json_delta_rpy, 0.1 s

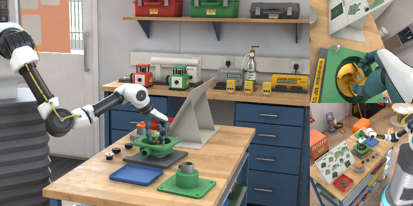R 504 -377 91, 0 0 -100, 100 9 0, 42, tips 15 18 124, 24 75 125, 6 75 125, -10 40 65, -22 40 59. Base. Camera -395 -1956 615, 48 85 -20, 87 -49 1

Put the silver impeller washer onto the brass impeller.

{"arm": {"position": {"x": -10.3, "y": 5.0, "z": 10.0}, "rotation": {"roll": 0.0, "pitch": -0.1, "yaw": 3.3}, "grip": 0.49}}
